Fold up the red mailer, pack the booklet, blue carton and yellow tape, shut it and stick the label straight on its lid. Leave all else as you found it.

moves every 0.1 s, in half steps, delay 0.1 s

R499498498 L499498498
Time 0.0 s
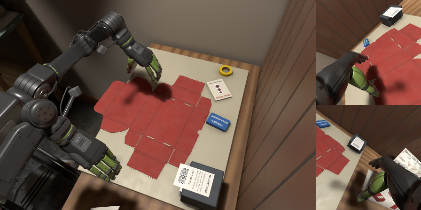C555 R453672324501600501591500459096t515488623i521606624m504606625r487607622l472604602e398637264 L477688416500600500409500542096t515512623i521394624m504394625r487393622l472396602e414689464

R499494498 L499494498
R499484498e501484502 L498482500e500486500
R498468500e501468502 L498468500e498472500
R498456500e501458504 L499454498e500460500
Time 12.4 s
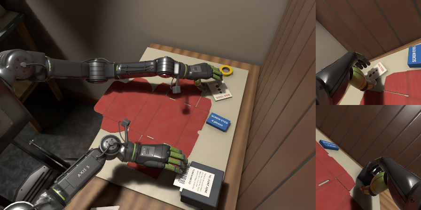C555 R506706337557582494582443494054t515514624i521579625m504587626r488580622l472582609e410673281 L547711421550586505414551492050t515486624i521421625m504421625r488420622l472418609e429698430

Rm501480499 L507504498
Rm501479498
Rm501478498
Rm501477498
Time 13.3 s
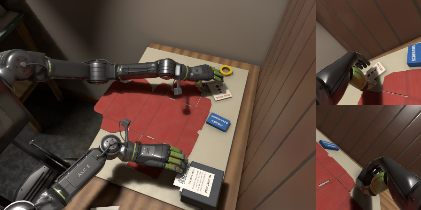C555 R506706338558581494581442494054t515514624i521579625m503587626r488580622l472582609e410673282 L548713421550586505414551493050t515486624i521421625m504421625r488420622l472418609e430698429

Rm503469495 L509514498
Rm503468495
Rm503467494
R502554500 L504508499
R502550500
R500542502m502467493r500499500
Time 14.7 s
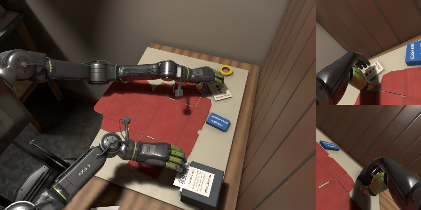C555 R506704338555583495583445493049t515514624i521579625m506577625r488579622l472582609e411672282 L549715421550587505414550492050t515487624i521421625m504421625r488420622l472418609e430698429

R494518499m499480494
Rm499482495 Lt500499500
Rm499483496
Rm499484496
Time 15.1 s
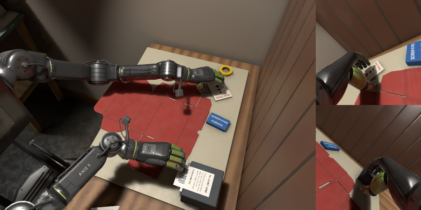C555 R506704338554584495584446494047t515514624i521579625m506573623r488579622l472582609e411672282 L549715421550587505414550492050t515486624i521421625m504421625r488420622l472418609e430698429

R495514497m499486497 Lt500499501
R495512497m499487498 L500502500
R495510497m500488498
R495508497m500489498
R497508495m500491498
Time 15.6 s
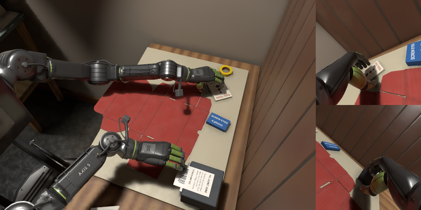C555 R506704339553584496584446494047t515514624i521579625m504573624r488579622l472582609e411671281 L549715421550587505414550492050t515486625i521421625m504421625r488420622l472418609e430698429

R497506497m499492499 L498502500
Rm499494499
R497506495m500495499 Lt499500499
R497506495m500496499
Rm500498500
Rm499499500
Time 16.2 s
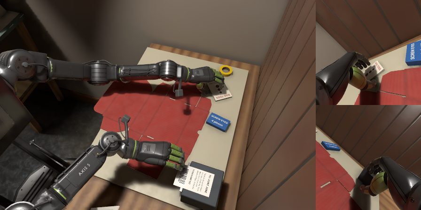C555 R506704339553585496585447494047t515514624i521579625m504573624r488579622l472582609e411671281 L549715421550587505414550492049t515485624i521421625m504421625r488420622l472418609e430698429

Rm499500500
R497504495m499501500
Rm500502501 Lt500501500
Rm500503501
Rm500503501
Rm500503501 L500502498
Rm500503501
R499502498m500503501 L498502500t500501501
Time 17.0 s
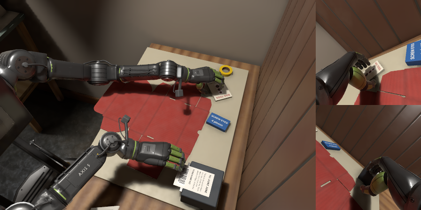C555 R505704338552585496585448493049t515514624i521579625m504577625r488579622l472582609e411671281 L549716421550587505414550492049t515485624i521421625m504421625r488420622l472418609e430698429

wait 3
Lt500502500
hold
R498502500 L500500500
hold
Lt500502500
Lt500502500
Rm501499500
R500502498 L499502498
hold
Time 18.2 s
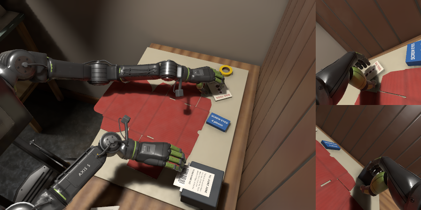C555 R505704338552585496585448493051t515514624i521579625m504580625r488579622l472582609e411672281 L549715421550587505414550492050t515486624i521421625m504421625r488420622l472418609e430698429

R498502500
Rm500499501
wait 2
R484494500
R469488499500500500500t500506500i500494500m500499500r500494500l500493500
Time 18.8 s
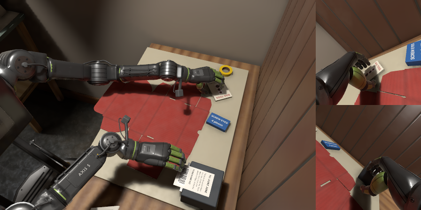C555 R505704338552585496585447493051t515514624i521579625m504580625r488579622l472582609e411672281 L549715421550587505414550492049t515485624i521421625m504421625r488420622l472418609e430698429

R465488491500504494500t500512500i500488500r500488500l500487500
R467492484497510487500t500512500i500488500m500500499r500488500l500487500
R470500478496514483500t500507500i500493500m500499500r500497500l500498500
R476508473497516481500t500508498i500497499m500493499r500499500l500499500
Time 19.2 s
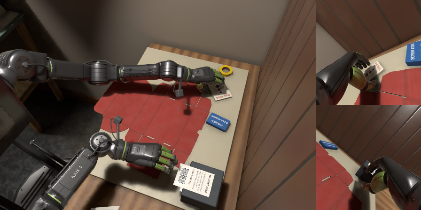C555 R498702336557582492581442490033t515525624i521568625m504579625r488568622l472569609e409674277 L549715420550587505414550492050t515486624i521421625m504421625r488420622l472418609e430698429

R482518475498512483500t500503500i500497500m500496500r500497500l500498500
R491524477499508487500t500502500m500488500l500496500
R500532482500506494500t500507499i500496500m500498500r500498500l500499500e486532507
R509532490t502524491i500487496m500494498r500499500l500499500e489528512
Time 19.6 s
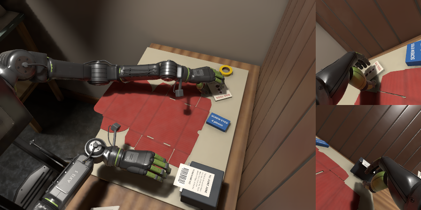C555 R496706331565575486573434484025t515529624i521565625m504573625r488566622l472568609e406679275 L549715420550587505414550492050t515486624i521421625m504421625r488420622l472418609e430698429

R507518496t499500500i500499500m500499500e496514509
R500504498t501506498i500496499m500495499
Rt499486504i500508502m500498501
Rt500491503m500497501
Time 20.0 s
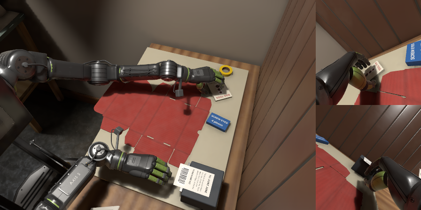C555 R498711330565575485573433483010t515538622i521559624m504567625r488565622l472567609e405683276 L549715421550587505414550492050t515486624i521421625m504421625r488420622l472418609e430698429

R498500500
R500508498 Lt501502500
R500514498 Lt501502501
R500518498
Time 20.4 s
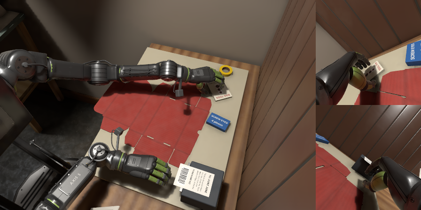C555 R498712329565575485573433483020t515529625i521564625m504565626r488565622l472567609e405683276 L549715421550587505414550492050t515486624i521421625m504421625r488420622l472418609e430698429

R500518498
R500510498 L498502500
Lt501503500
R498498500
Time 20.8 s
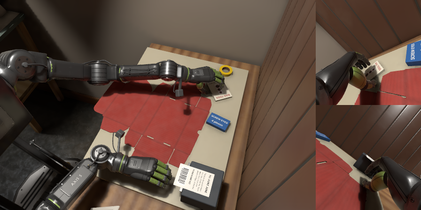C555 R498715329565575485573433483020t515529625i521565625m504564626r488565622l472567609e404685277 L549715421550587505414550492049t515486625i521421625m504421625r488420622l472418609e430698429

hold
R498498500
R498500500
R498502500
R498502500 Lt501503499
R499502498
R500502498
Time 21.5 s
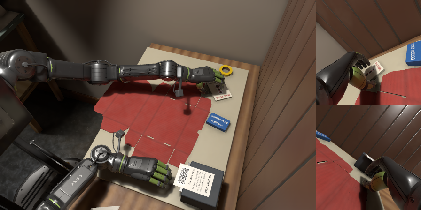C555 R498716329565575485573433483020t515530625i521565625m504564626r488565622l472567609e404685277 L549715421550587505414550492050t515486625i521421625m504421625r488420622l472418609e430698429

R500502498t500499500
R499502498
Rt500498500 Lt500503501
Rt500497500
hold
R498500500498500500500t499496500
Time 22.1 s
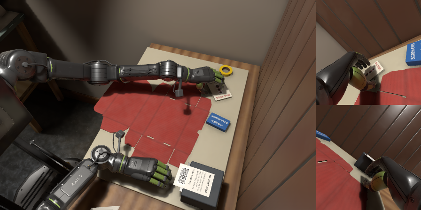C555 R498716329565575486573433483018t515531624i521565625m504564626r488565622l472567609e404686277 L549715421550587505414550492050t515486624i521421625m504421625r488420622l472418609e430698429

Rt499496501
R498500500 L496500499
R493500502t499495501 L486500497500502500500
R489502503500502498500t499495501 L479500495500504502500
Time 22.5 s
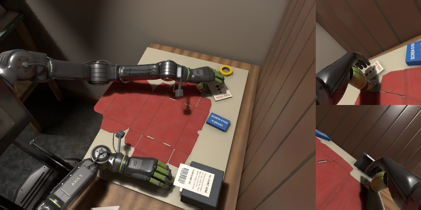C555 R498716329565574485573433484018t515531624i521565625m504564626r488565622l472567609e404686278 L549715421550587505414550493049t515485624i521421625m504421625r488420622l472418609e430698429

R486502507t499494502 L477500494500506502500
R484502506t499493502 L481500493
R484502504t500491502 L485500494500504500500
R484502500t500490502 L487500493t499506500
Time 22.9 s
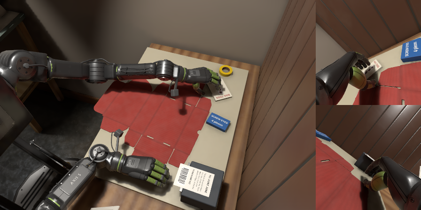C555 R496716330566574484572433483016t514533624i521565625m504564626r488565622l472567609e403687278 L546716420549587503413549495048t515484624i521421625m504421625r488420622l472418609e427699432

R476504498 L484502492500504502500
R467506498t500489502 L480502491500506502500
R461508499t499488502 L474500489500508502500t500507501
R457508498t499487502 L472500489500508502500t501508501
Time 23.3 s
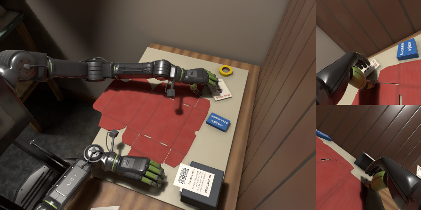C555 R491717330566574484572432483016t516534624i521565625m504564626r488565622l472567609e402688276 L542716418549587501413549498047t514483624i521421625m504421625r488420622l472418609e425699434

R456510495t499485502 L472502487500508502500
R457510498t498484502 L472504487501508504500t502508500
R457512498t498483502 L472504487501508504500
R459512498t498481503 L472502487500508502500
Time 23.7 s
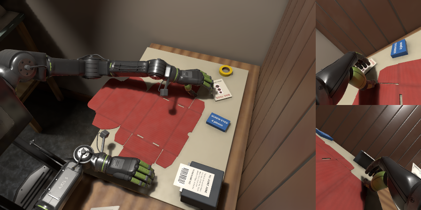C555 R483717330566573485571432483015t516535623i521565625m504564626r488565622l472567609e399691272 L537716416547588499412547504048t514484625i521421625m504421625r488420622l472418609e421699438

R462510497t498480503 L474502487500506502500
R466510498t498478503 L478502488500506502500t503509500
R471510499t497477503 L484502490
R480510499t497476503 L487502493500504502500
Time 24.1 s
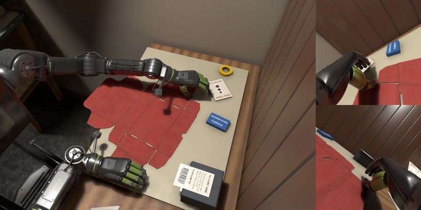C555 R476717329566573485571432483014t516535623i521565625m504564626r488565622l472567609e397693269 L532716414546589496412546508049t514485624i521421625m504421625r488420622l472418609e418698441

R486510499t497474503 Lt504509500
Rt497473503
Rt496472503
Rt496471503
R492506500t496470502 L495496497t504509500
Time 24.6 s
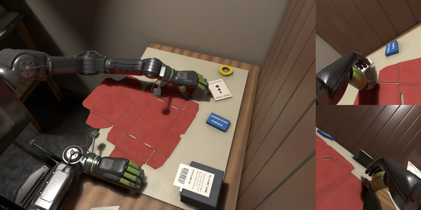C555 R475717329566573484571432483015t516534623i521565625m504564626r488565622l472567609e396694269 L532716414546589496412546509049t514485624i521421625m504421625r488420622l472418609e417698442

R494470500t496470502 L495460497
R496436499t496470502e516470492 L497424497t504507500
R496444499 L499434498t500499500
R498474500t501511500 L496474499t498494500
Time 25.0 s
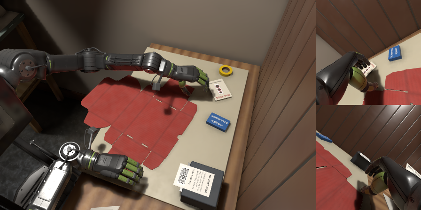C555 R475709329566574484572433483043t512506626i521565625m504564626r488565622l472567609e398691268 L531706413545589496411546509058t518494624i521421625m504421625r488420622l472418609e419695444

Rt503522499 L498496500t497493500
Rt503522499
Lt499497500
hold
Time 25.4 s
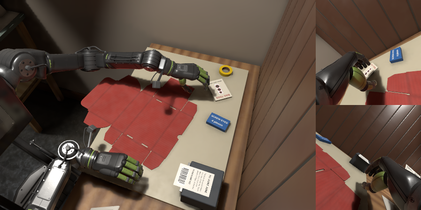C555 R475708329565574484572433483025t514524625i521565625m504564626r488565622l472567609e398690268 L531705413545589496411545509051t516487624i521421625m504421625r488420622l472418609e420694444

R496496499t500502499 L494496499
L492494500
L492492500
hold
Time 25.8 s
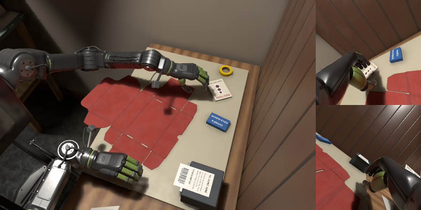C555 R475708329565574484572433483020t515529624i521565625m504564626r488565622l472567609e398690268 L531705413545589496411545509050t515486624i521421625m504421625r488420622l472418609e419694444

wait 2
Li500499500
R498498500 Lt500505501i499493501m500510496r500505499
Lt500514501i497484501m500523483r500520490l502514499
Lt500522500i495481500m501531465r502538468l506536485
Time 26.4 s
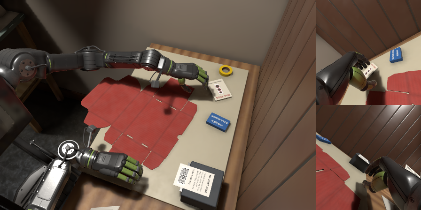C555 R475708329565574484572433483020t515529624i521565625m504564626r488565622l472567609e398690268 L530704413545589496411545509052t515489625i520416626m504427623r488423621l472419609e419694445

Lt500520498i495482498m502524461r502533452l506541463
Li497489497m502512472r502517461l503525455
Lm501503487r501503480l501506470
Lt500502499m500501494l500499487
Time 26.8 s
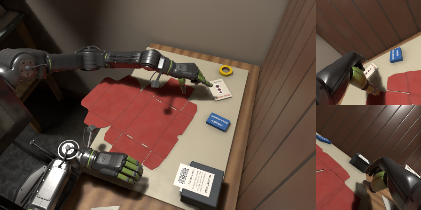C555 R475708329565574484572433483020t515529624i521565625m504564626r488565622l472567609e398690268 L530704413545589496411545509069t515510624i515397625m506456582r490460575l478462574e419694445

Lm500500495r500499495l501500495
hold
Lr500500498
Rt500496501i500505502m500497498 Lr500500499
Rt499485503i498518503m500486487r501491495l501496499
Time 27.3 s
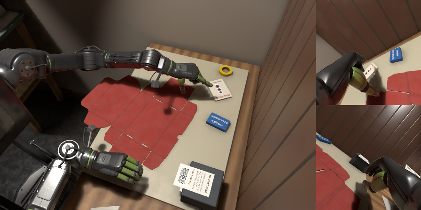C555 R475708329565574484572433483020t515529624i521565625m504564626r488565622l472567609e398690268 L530704413545589496411545509070t515512623i515397624m506457575r490460567l479461560e419694445

Rt500470502i496531501m501481470r502477477l505480489
Rt500465498i495533497m502484459r502475456l507473472
Rt501474496i496522495m502493468r502485456l506478457 Li500498499
Rm501498483r501497472l501493466
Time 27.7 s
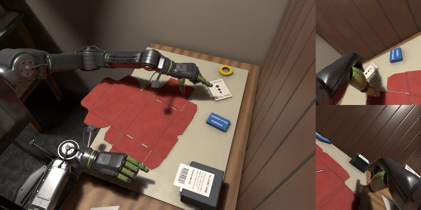C555 R475708329565574484572433483046t515507627i518590628m505547603r489547606l475553603e398690268 L530704413545589496411545509070t515512623i515397624m506457574r490460566l479461559e419694445

Rm500499494r500501490l500499483
Rm500500495r500500497
Rm500501496r500502496l500500496
Rr500500498l500500498
